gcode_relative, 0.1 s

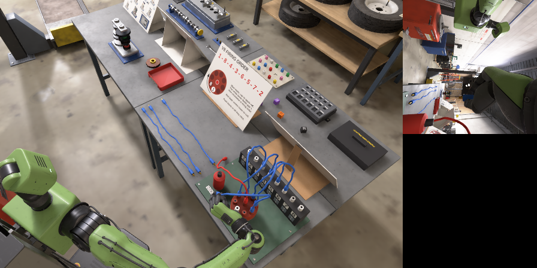R 445 -441 1049, 77 56 -30, -43 80 41, 2, tips 14 36 123, 16 60 125, 7 45 63, -10 42 56. Base. Camera 10 -635 2113, 49 31 -81, 54 -84 0

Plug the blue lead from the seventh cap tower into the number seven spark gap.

G91 G1 X-7.7 Y-23.9 Z4.0 A-1.5 B2.1 C-2.2 S0.0
M100 (thumb) 0.9 -0.4 -1.0
M100 (ring) 0.0 1.0 0.1
